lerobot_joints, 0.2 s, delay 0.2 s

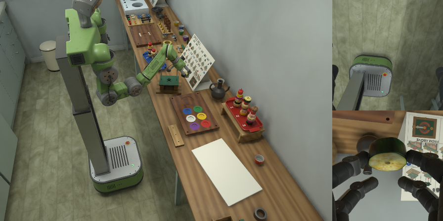R joints -15 -8 81 58 37 -119 -45, 611 -68 1120, 57 9 -82, -15 99 0, 41, tips 18 -28 147, 18 29 146, -18 21 145, -18 -21 145. L joints 89 30 69 1 137 124 -126, 96 750 1009, 0 0 -100, 100 10 0, 126, tips 18 74 147, 18 -74 147, -18 -74 147, -18 74 147. Torso joints 745. Base. Camera 83 -1357 2141, 20 68 -71, 96 -29 0
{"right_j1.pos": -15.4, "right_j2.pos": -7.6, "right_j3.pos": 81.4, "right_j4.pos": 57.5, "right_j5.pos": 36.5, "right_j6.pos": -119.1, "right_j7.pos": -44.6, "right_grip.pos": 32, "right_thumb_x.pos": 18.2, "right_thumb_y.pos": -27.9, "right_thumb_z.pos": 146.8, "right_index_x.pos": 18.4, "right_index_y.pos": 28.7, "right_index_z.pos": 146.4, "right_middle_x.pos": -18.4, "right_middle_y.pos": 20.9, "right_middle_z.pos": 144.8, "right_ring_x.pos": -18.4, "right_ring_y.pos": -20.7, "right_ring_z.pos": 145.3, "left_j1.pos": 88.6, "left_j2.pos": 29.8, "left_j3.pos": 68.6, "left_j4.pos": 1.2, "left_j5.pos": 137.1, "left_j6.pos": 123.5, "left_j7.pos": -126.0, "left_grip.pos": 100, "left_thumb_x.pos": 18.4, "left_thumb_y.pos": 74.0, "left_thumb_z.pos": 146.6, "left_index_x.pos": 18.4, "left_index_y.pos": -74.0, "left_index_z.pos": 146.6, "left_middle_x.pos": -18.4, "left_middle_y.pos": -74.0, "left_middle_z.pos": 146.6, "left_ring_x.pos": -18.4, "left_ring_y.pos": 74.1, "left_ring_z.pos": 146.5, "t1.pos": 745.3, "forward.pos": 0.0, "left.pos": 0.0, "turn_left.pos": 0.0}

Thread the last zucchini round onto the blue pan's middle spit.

{"right_j1.pos": -15.4, "right_j2.pos": -7.6, "right_j3.pos": 81.5, "right_j4.pos": 57.5, "right_j5.pos": 36.5, "right_j6.pos": -119.1, "right_j7.pos": -44.6, "right_grip.pos": 20, "right_thumb_x.pos": 18.2, "right_thumb_y.pos": -22.8, "right_thumb_z.pos": 146.1, "right_index_x.pos": 18.4, "right_index_y.pos": 21.0, "right_index_z.pos": 144.6, "right_middle_x.pos": -18.4, "right_middle_y.pos": 20.2, "right_middle_z.pos": 145.5, "right_ring_x.pos": -18.4, "right_ring_y.pos": -20.6, "right_ring_z.pos": 145.4, "left_j1.pos": 88.6, "left_j2.pos": 29.8, "left_j3.pos": 68.6, "left_j4.pos": 1.1, "left_j5.pos": 137.1, "left_j6.pos": 123.6, "left_j7.pos": -126.0, "left_grip.pos": 100, "left_thumb_x.pos": 18.4, "left_thumb_y.pos": 74.0, "left_thumb_z.pos": 146.6, "left_index_x.pos": 18.4, "left_index_y.pos": -74.1, "left_index_z.pos": 146.5, "left_middle_x.pos": -18.4, "left_middle_y.pos": -74.1, "left_middle_z.pos": 146.5, "left_ring_x.pos": -18.4, "left_ring_y.pos": 74.1, "left_ring_z.pos": 146.5, "t1.pos": 745.3, "forward.pos": -5.2, "left.pos": 101.7, "turn_left.pos": -0.1}
